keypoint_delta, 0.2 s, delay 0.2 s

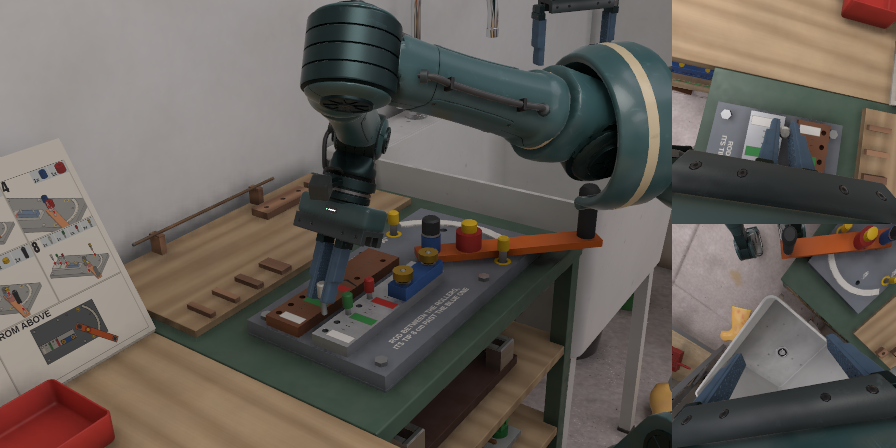R 375 317 1302, 0 100 0, -97 0 -26, 110. L -42 511 889, -28 89 -35, -78 0 63, 12. Base. Camera 581, -2 42 91, 100 5 0

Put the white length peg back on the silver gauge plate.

R500500500 L500501493509498488492498504 B500500500
